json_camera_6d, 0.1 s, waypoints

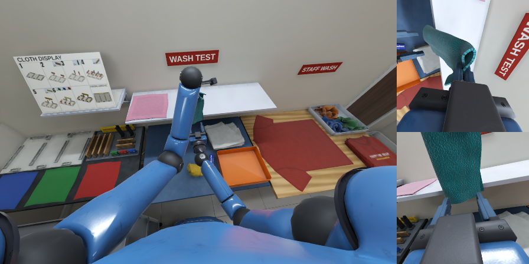R -18 -39 811, -16 -81 57, 99 -12 10, 63. L -25 -199 672, 0 -7 100, -2 -100 -7, 7. Base. Head -6 52. Camera 1761, 0 -62 -79
{"right": {"position": [-0.018, -0.039, 0.811], "rotation": [0.010, -0.575, -0.818, 0.987, -0.123, 0.099], "gripper": 0.063}, "left": {"position": [-0.025, -0.199, 0.672], "rotation": [-1.000, 0.016, -0.002, -0.016, -0.997, -0.074], "gripper": 0.007}, "base": [0.000, 0.000, 0.000], "head": [-0.106, 0.906]}

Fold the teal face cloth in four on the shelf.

{"right": {"position": [-0.019, -0.041, 0.814], "rotation": [0.010, -0.576, -0.817, 0.986, -0.131, 0.105], "gripper": 0.063}, "left": {"position": [-0.024, -0.200, 0.673], "rotation": [-1.000, 0.017, -0.002, -0.016, -0.997, -0.072], "gripper": 0.000}, "base": [0.000, 0.000, 0.000], "head": [-0.105, 0.908]}
